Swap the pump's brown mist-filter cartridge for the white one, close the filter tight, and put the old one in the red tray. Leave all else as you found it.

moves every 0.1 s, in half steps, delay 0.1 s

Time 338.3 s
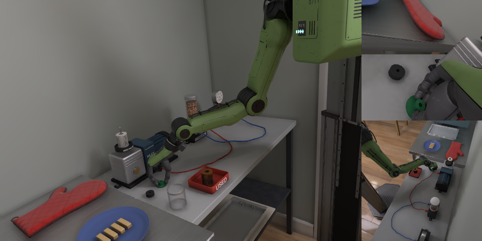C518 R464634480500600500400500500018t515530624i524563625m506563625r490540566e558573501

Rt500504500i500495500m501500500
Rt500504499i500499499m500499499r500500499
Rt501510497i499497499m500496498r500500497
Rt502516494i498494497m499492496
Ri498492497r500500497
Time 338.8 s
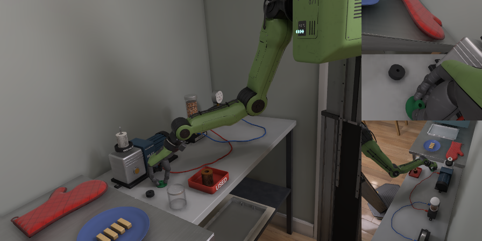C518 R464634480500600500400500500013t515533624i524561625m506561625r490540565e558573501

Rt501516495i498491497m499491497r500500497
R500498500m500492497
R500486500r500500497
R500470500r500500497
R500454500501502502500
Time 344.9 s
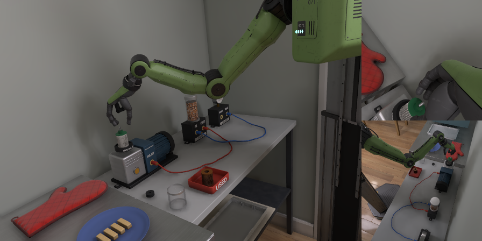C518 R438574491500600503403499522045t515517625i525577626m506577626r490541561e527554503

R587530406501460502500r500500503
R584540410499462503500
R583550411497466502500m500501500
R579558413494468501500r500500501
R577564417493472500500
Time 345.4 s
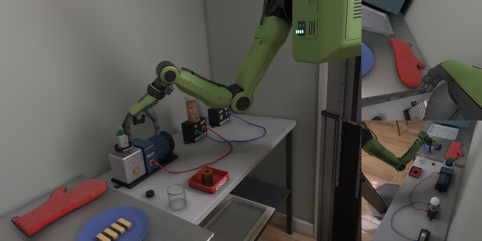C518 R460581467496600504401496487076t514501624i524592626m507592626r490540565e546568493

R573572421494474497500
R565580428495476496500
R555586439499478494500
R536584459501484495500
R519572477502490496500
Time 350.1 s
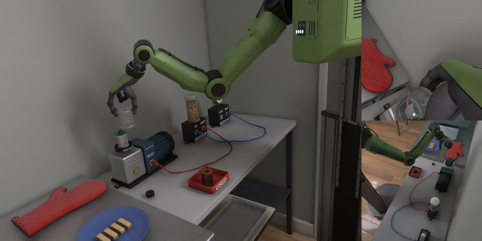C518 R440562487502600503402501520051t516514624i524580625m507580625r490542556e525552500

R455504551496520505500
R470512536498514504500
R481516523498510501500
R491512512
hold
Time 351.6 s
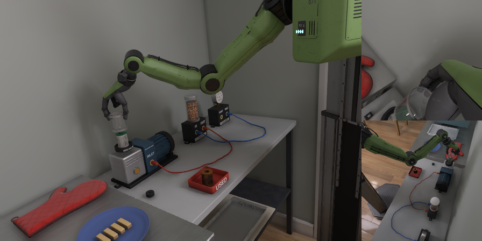C518 R431571498500600500406500534051t516514624i524580625m507580625r490542556e522548505

R500548500500498500500
R502538499
R502528499500498500500
R502520499
R499518498
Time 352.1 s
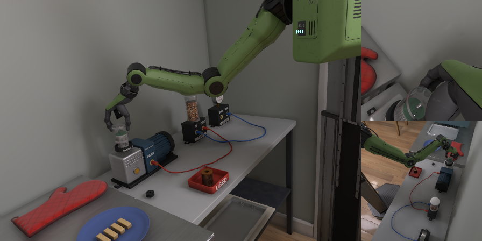C518 R431582498500600500405500532051t516514624i524580625m507580625r490542556e525551505

R499516498
R500514500500498500500
R500512500
R500508500
hold
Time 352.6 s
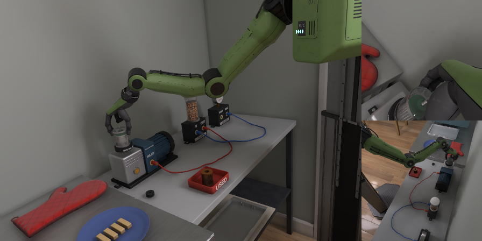C518 R431586498500600500405500531051t516514624i524580625m507580625r490542556e526552504

hold
R502500499
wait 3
Rt501509499i500495499m500495499
Rt500499500i500499500m500499500
Rt500499500i500502500m500502500
R500498500t500498500i500503500m500503500
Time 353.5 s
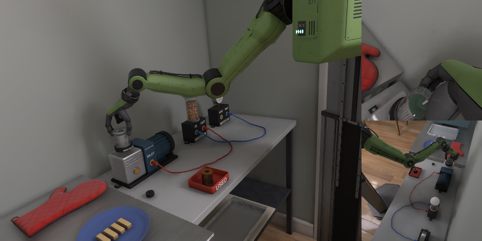C518 R431586498500600500405500531054t516512624i524580625m507580625r490542556e526552504

R500496500t500497500i500504500m500504500
R500488500t500493500i500507500m500507500r500499502
R500456500500502500500t500495500r500499505
R505428493r500498506
R527436459502490499500r500499506
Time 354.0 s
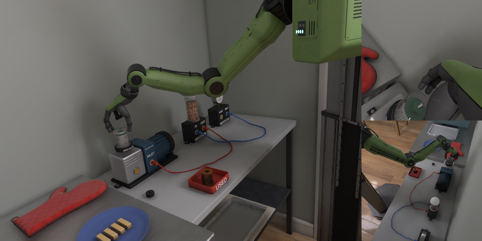C518 R431580498500600500405500532067t515506624i524588625m507588625r490541559e525551505

R553470424502476496500r500499505
R564514410501470495500
R560550412500470496500r500500502
R552578422498472497500
R546592432497474499500
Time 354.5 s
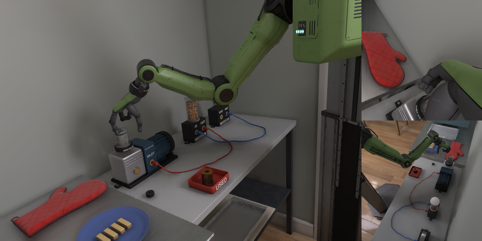C518 R444581478502600501401502510068t515505624i524588625m507589625r490540566e531558498

R542602441497478502500
R536608447497480502500
R529610458498482501500
R521608467499484503500
R514596480499488503500
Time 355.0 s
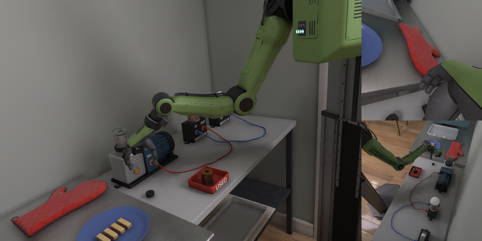C518 R454609465501600500400501491068t515505624i524588625m507589625r490540566e546568492

R508576491501492502500
R502542496
hold
hold
hold
R501522502t500505500i500496500m500496500
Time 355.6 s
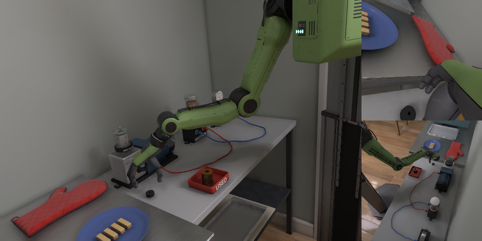C518 R455622463500600500401500486068t515505624i524588625m507589625r490540566e549569490

R501544502i500490500m500490500
R500548500500498500500t499505500i500495500m500495500
R499536498t499505500i500495500m500495500
R500528500t500504500i500497500m500497500
R501522502t500504500
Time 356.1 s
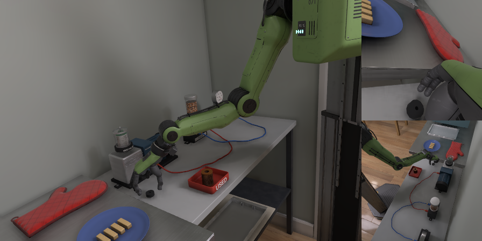C518 R455631463500600500401500485056t515511624i524581625m507582625r490540566e548569489

R500512500
Rt500508499i499496499m500496499r500500498
Rt500502500i499498500m500498500r500500501
Rt500499500i500501500m500501500r500500501
Rt500502500i500497500m500497500r500500501
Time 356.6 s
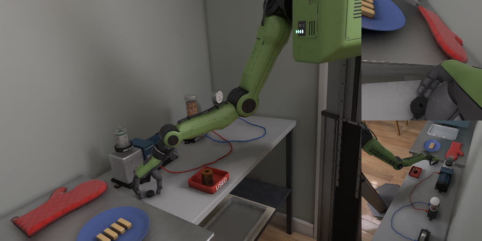C518 R455634463500600500401500485045t515517624i523577625m507577625r490540566e547569489

Rt500511500i500488500m500488500
Ri500488500
Rt500510500i500490500m500490500
Rt500505499i500498499m500498499
Rt501516495i499494498m499494497r500500497
Rt503527490i498489496m499489494
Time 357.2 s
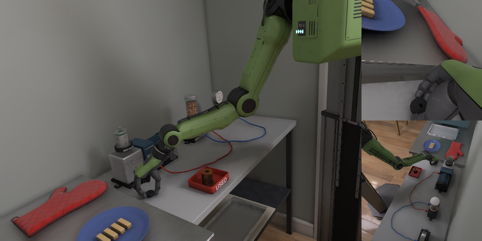C518 R455634463500600500401500485026t515525625i524566626m507566626r490540566e547569489

Rt503528490i498487496m499487494r500500497
R500498500t503528490i498484495m500485494r500500497
R500484500
R500468500r500500497
R500452500500502500500r500501497
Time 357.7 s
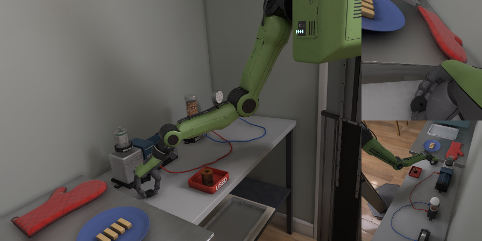C518 R455633463500600500401500485023t515528624i524566625m506566624r490540561e547569489

R499438503
R493416508500506500500i498486496m499486495r500501497
R488398516500510500500
R482390524500512500500
R477388532500516500500r500501499
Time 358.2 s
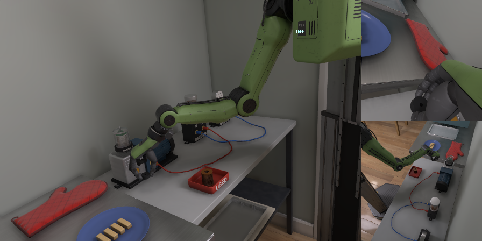C518 R454613465500600500401500489023t515528624i524566625m506566625r490541557e548569491

R470390540500520500500
R467394547500522500500
R462400554500524500500
R457406562502526499500
R450424570502528499500
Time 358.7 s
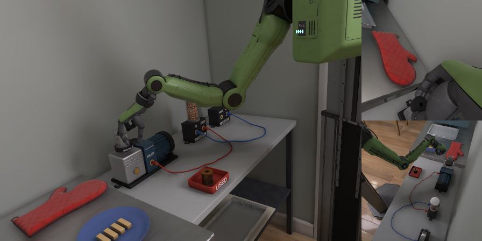C518 R446584476499600500400499508023t515528624i524566625m506566625r490542556e536562497

R445444577500528500500
R450474570500524500500
R461496557500518500500
R474512543500512500500
R484518528
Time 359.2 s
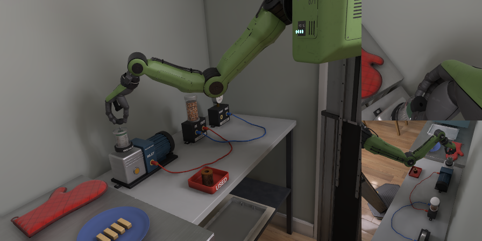C518 R433573494500600500405500531023t515528624i524566625m506566625r490542556e524550503

R492512514501502502500
hold
hold
hold
R502502499498502501500
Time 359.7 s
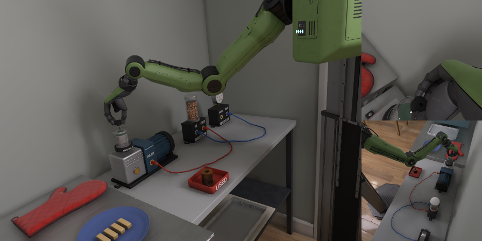C518 R431575498500600500406500533023t515528624i524566625m506566625r490542556e523549505

R503504501498504504500
R503508501
R500512500
R499512498
R499512498
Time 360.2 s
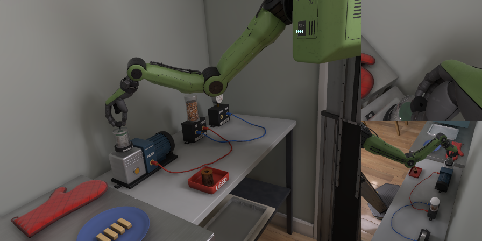C518 R431577498498600499406498535023t515528624i524566625m506566625r490542556e524550505

R502510499500500500500
R502506499
hold
Rt502528489i497485495r500501499
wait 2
Rt501515496i499492498m500493498
Rt501500500i501500500m500499500r500499501
Rt500498500i501501500m500501500
R500502500t500497500i500503500m500502500
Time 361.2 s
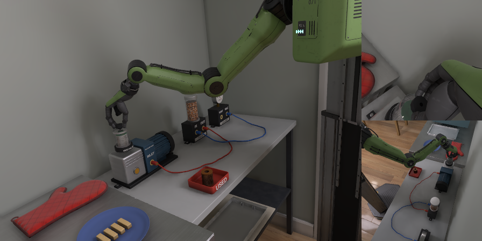C518 R431579498498600499406498535024t515527624i524567625m506567625r490543555e525551505

Rt500497500i500503500m500503500
Rt500492500i499508500m500508500r500499502
Rt500490500i500509500m500510500r500499505
Rt500492500r500499505
Rr500499506
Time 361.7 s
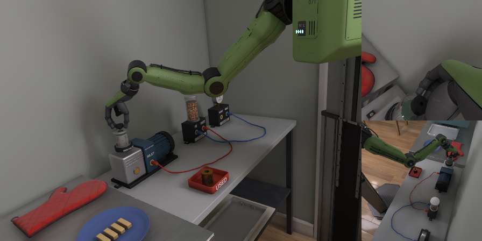C518 R431579498498600499406499535041t515519624i524575625m506575626r490541558e525551505

Rm500501500r500499505
R496498500502498499500
R492498502502496496500r500500502
R480498498502496496500r500500501
R465502488499496498500
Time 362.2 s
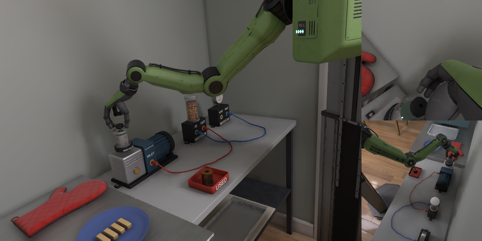C518 R430579498499600500406499533048t515515624i524578625m506579626r490540565e524550505

R455502486496496500500
R455500498t500503500
R463500519t500506500
R475500537503502501500t498508500
R496500546504504500500t495508500
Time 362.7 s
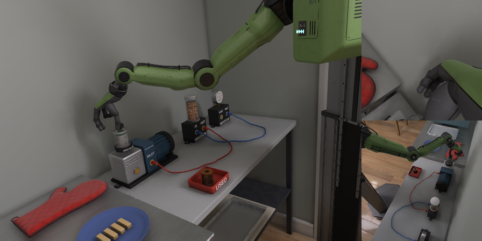C518 R420579497500600498405501531053t519510624i524578625m506579626r490540566e516541500

R519500545507504500500t490508500
R535502533507502500500
R547506510t488494500
R541504479t493490501
R524502461497498499500t497492500
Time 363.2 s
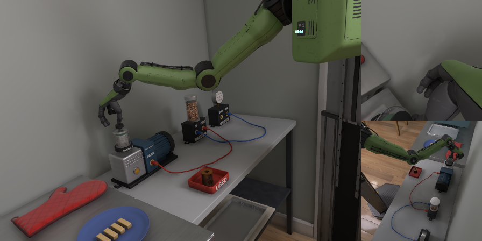C518 R425579506500600502406499534040t513523624i524578625m506579626r490540566e520545506

R501502458495496499500t502495501
R482502464495496499500t506497500
R466500478496496500500t508500501
R458500494t509504500
R460498518t507508500
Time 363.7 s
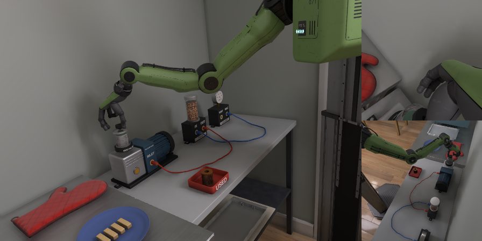C518 R425579496500600498405501531056t511507624i524578625m506579626r490540566e519545501

R474500538503504501500t503511500
R495500547505504501500t499511500
R518500543507504500500t494509499
R535502533t489504500
R545504511504502500500t489495500
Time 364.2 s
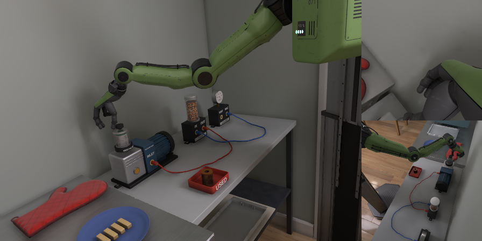C518 R420579503499600500406499533039t526524623i524578625m506579626r490540566e517542503

R542506485502500499500t489488502
R527506463497496499500t494484502
R504506454495496499500t498484502
R482504457495496499500t504488501
R466500473496496500500t507495501
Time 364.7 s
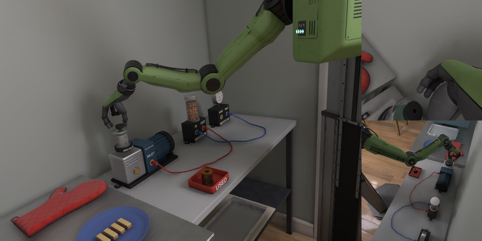C518 R428579500500600500405500533049t506515624i524578625m506579626r490540566e522548504

R459500496t509501500
R464500521500502500500t507506500
R476500539503504501500t504510500
R495500544505504501500t499512500
R516500544507502500500t493512500
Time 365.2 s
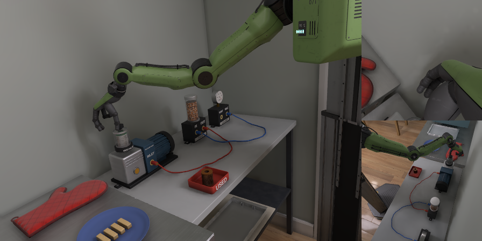C518 R419579499500600498405501532057t523506624i524578625m506579626r490540566e516541501

R533502534507502500500t490511500
R544502521506502499500t483505501
R544504496502498496500t482492502
R534508467498496497500t482483502
R510506448495494499500t487479502
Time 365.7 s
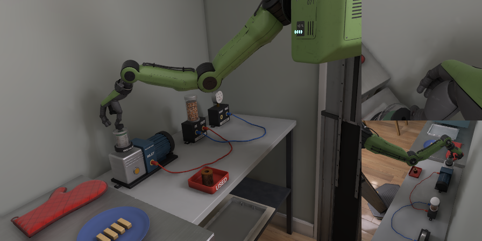C518 R426579505499600502406499535030t518533622i524578625m506579626r490540566e521546506

R485504449495494499500t494482501
R465504467496496500500t502489501
R458502492t508497501
R463500516t511506501
R473500537503502501500t509513501
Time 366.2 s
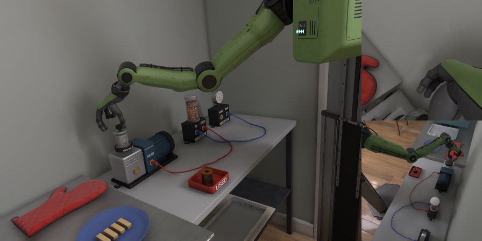C518 R423579496500600498405501531064t505499623i524578625m506579626r490540566e518543501

R488502548505504501500t503518500
R510504550507504500500t495520500
R532504539507502500500t491517500
R545506523506500499500t484509500
R544508496t482495501
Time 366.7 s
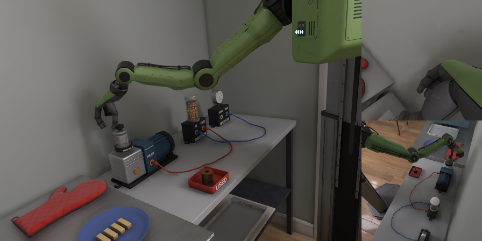C518 R421579503499600501406498534037t532526622i524578625m506579626r490540566e518544505

R531512466498496497500t482485502
R520510454496496498500t487481502
R516506463t495481502
R512500481500498500500t502486502
Rt507495502
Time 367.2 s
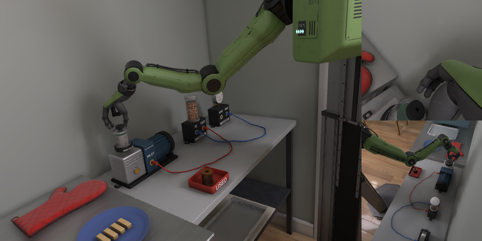C518 R429579499500600500406500533046t505517623i524578625m506579626r490540566e523549505

Rt508501501
R502500503t508504501
hold
R490502494t502502500
R469504486496498500500
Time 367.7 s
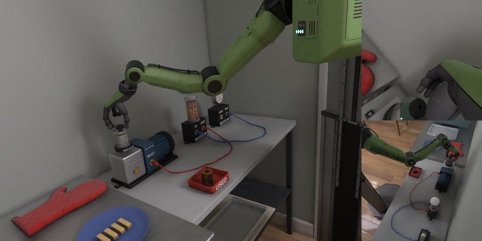C518 R430579499500600500405500532049t514514625i524578625m506579626r490540566e523550505

R454502485496498500500
R452500497
R462500517t500506500
R475500537503502501500t499508500
R496500546505502501500t497507499
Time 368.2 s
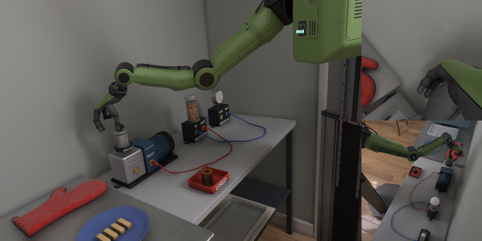C518 R420580497500600498405501531052t518511625i524578625m506579626r490540566e516541500

R520500546507502500500t491507499
R537502532506502499500t488501499
R549504509504502500500t489494500
R542504481500498500500t494490501
R525502463497496499500t498491501
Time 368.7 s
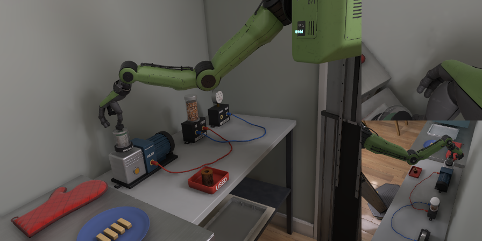C518 R425579505500600502406499534041t512523623i524578625m506579626r490540566e520546506

R501500458495496499500t502494501
R481502463493496500500t505497501
R466500478t507500501
R457498497t507504501
R460498518t506508500
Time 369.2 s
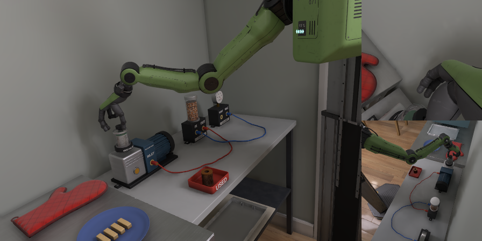C518 R425580496500600498405501531056t512508624i524578625m506579626r490540566e520546501

R473500537503502501500t503513500
R493500548505504501500t498514499
R517500546507504500500t493510499
R531494542509504499500t490510499
R537486536t483505500
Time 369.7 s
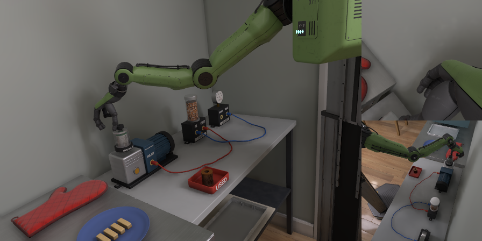C518 R420580502499600500406499533048t534516624i524578625m506579626r490540566e517542503

R538482518512490497500t479496502
R537478488520468495500t477486504
R528488456525454495500t483487501
R517498444525452495500t496493500
R511516455522458494500t502497500
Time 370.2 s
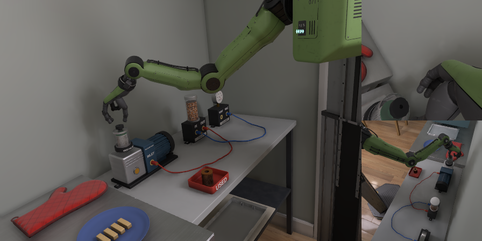C518 R429575504500599514401497517045t512519624i524578625m506579626r490540566e523548506

R508524477519466496500
R505520493513478499500
R502510499506490499500t502500500
R500502500
hold
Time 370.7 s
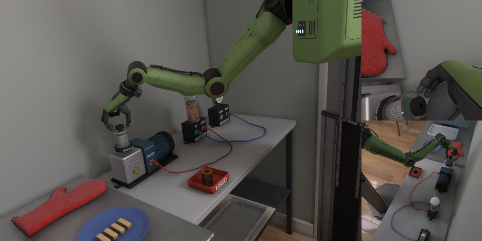C518 R431579498497596528401500489048t514515624i524578625m506579626r490540566e525551503

hold
R501500502t500508500i499491500m500491500
Rt500512500i499488500m500488500
Ri500487500m500487500
Rt500509500i500500499m500494499
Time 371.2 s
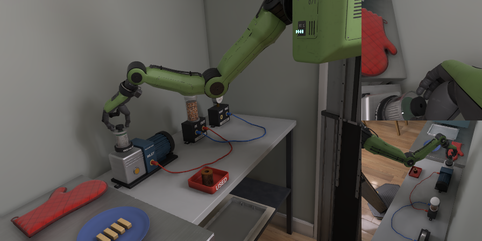C518 R431579498497596528401500490036t515521624i524573626m506572626r490540566e525551503

Rt500499500i500496499m500499500
Rt501517495i498488496m500493496r500500499
Rt503532487i497478494m499484493r500500497
Rt504534486i497477493m499483492
R501500502493510500500t503531488i497478494m499486494r500500497
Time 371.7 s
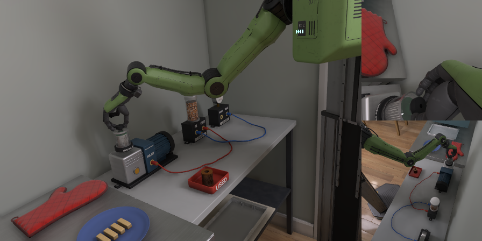C518 R431579498497596528401500490028t515526624i524572626m506565625r490540565e525551503

R499498505479530500500r500500497
R497498506470544501500t504532487i497477494m500485494
R498498508469548502500t506537483i498485495m500482492r500500497
R501498509469550506500t508540481i498484495m500481491r500501497
R501498509468550509500i498484494
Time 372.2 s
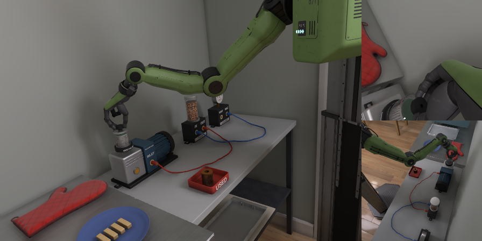C518 R431579498501600510402500518023t512527624i523565625m506565624r490540560e524550504

R502500508469548511500t509536484i498485495m499482492r500501498
R502500508470546515500t509533486i498487496m499483493r500501498
R505500509468546521500t509531488i498488496m499484494
R505502509467544523500t509529489i498489496m500485494r500501499
R504502507474532519500t509527490i498490496m500486495r500501499
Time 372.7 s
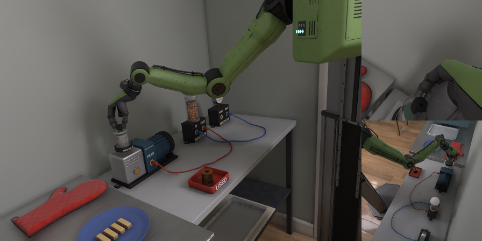C518 R431579498487598483418499558023t511528624i524565625m506566624r490542557e528553508

R503500505487516510500t510526490m500487495
R501502502495506503500t510525491i498490497
Rt511527490i498489497
Rt511529489i498488496m499486494
Rt506515496i499494498m500492497
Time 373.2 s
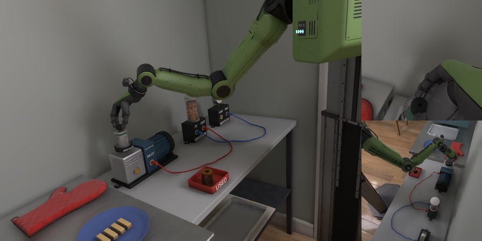C518 R431579498475593474428500569023t511527623i524566625m506566624r490543556e531556510

Rt499500500i500500499m500499500
R499500503t500498500i500501500m500501500
Rt500497500i500503500m500502500
R500500500502500499500t501497500i500504500m500504500
R500498500502498499500t502492500i500508500m500508500r500499503
R499490498508492493500t503485500i500516500m500516500r500499505
R496480498519480485500t503482501i500519501m500519501r500499506
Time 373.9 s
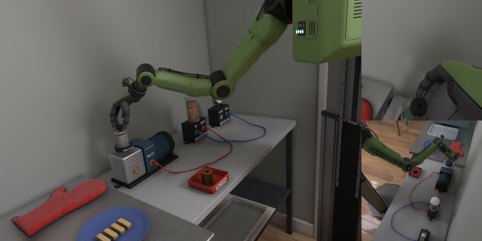C518 R431579499475593475428500569034t511522623i524571625m506571625r490543556e531556510

R494470494528466480500m500514501r500499506
R495468491532456479500t502493500i499506500r500499505
R502464492531456482500t501498500r500499504
R517454493524466486500
R544454489514480492500
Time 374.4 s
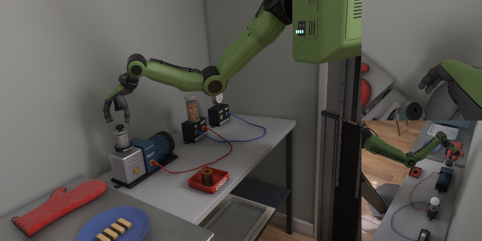C518 R431572498496600494410499543069t514505624i524589626m506589626r490541565e523549506

R578464483
R601474479502500499500
R607478478
R601482479500500500500
R588486480500498500500
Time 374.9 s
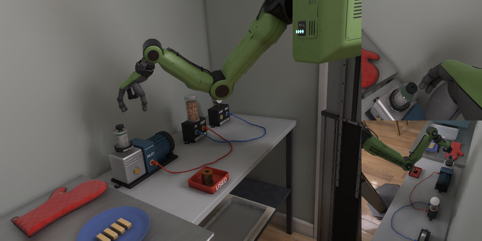C518 R452563494499600500407499536070t514504624i523589625m506589626r490540566e531556509

R560490484500498500500
R529496490
R507502496499500498500
hold
hold
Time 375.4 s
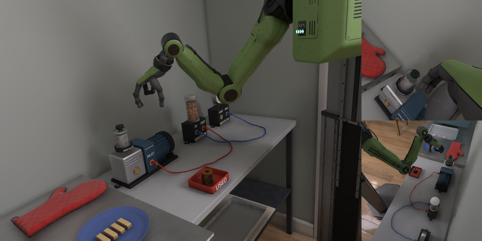C518 R465560491499600500406499534070t514504624i523589625m506589626r490540566e537560510

hold
hold
hold
hold
hold
